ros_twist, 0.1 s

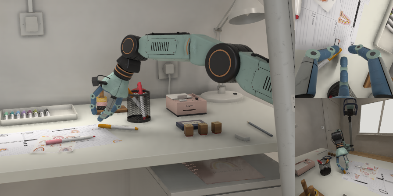R 671 452 47, 28 43 -86, 96 -12 25, 24, tips 0 -20 147, 17 10 147, -17 10 147. Camera -855 698 423, 95 -25 -21, -26 -97 -2

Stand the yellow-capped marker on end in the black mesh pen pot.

twist: {linear: {x: 0.015, y: -0.011, z: -0.052}, angular: {x: 0.00, y: 0.00, z: 0.00}}
gripper: {position: 0.024}
thumb: {thumb_x: 0.000, thumb_y: 0.000, thumb_z: 0.000}
index: {index_x: 0.000, index_y: 0.000, index_z: 0.000}
middle: {middle_x: 0.000, middle_y: 0.000, middle_z: 0.000}
